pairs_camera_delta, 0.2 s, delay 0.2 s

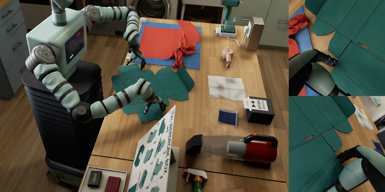R 48 75 1483, -14 77 62, 89 -17 41, 81, tips 13 -10 103, 18 89 104, 4 89 105. L -57 -181 1744, -42 71 56, -89 -22 -39, 81, tips 13 10 103, 17 -86 105, 3 -89 105. Base. Camera 1966, 2 -74 -67

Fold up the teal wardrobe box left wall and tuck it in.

R: position x=-33 y=+5 z=-6 rotation rx=-1.4 ry=+0.9 rz=+5.8 thumb thumb_x=+0 thumb_y=+0 thumb_z=+0 index index_x=+0 index_y=+0 index_z=+0 middle middle_x=+0 middle_y=-3 middle_z=+1 | L: position x=-4 y=+1 z=-1 rotation rx=-0.4 ry=+1.6 rz=+4.5 grip=-1 thumb thumb_x=+0 thumb_y=+0 thumb_z=+1 index index_x=+1 index_y=-4 index_z=-2 middle middle_x=+0 middle_y=-1 middle_z=+0 | base forward=+0 left=+0 turn_left=+0.0
